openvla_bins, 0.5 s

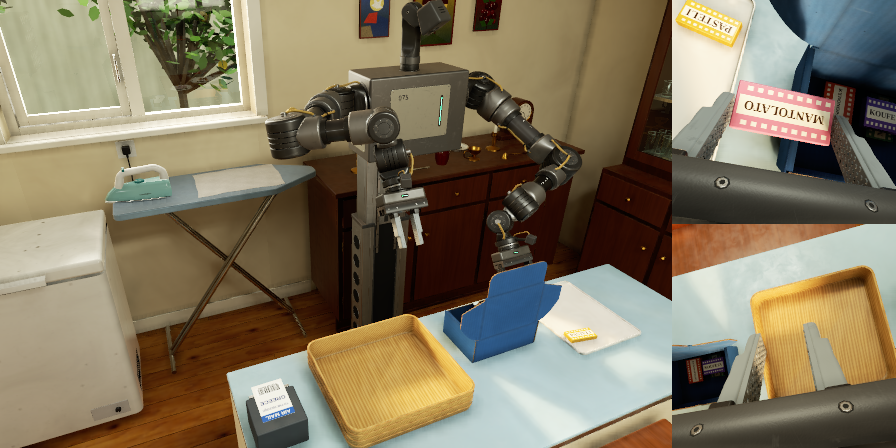R 175 41 1131, 21 97 -8, -93 18 -32, 34. L 558 193 1445, 26 96 -15, -92 19 -35, 83. Base. Camera 1795, -1 -88 -47

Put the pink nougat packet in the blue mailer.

128 128 128 128 128 128 79 58 158 83 128 130 129 185 128 128 128
